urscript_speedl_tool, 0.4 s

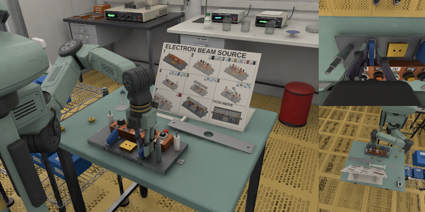R -77 546 703, 0 100 0, -85 0 53, 22. Base. Camera 595, -2 49 87, 100 5 0

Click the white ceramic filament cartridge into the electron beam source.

speedl(in_tool([-0.014, 0.009, -0.101, 0.00, 0.00, 0.28]), a=5)
rq_move(209)
set_base([0.000, 0.000, 0.000])
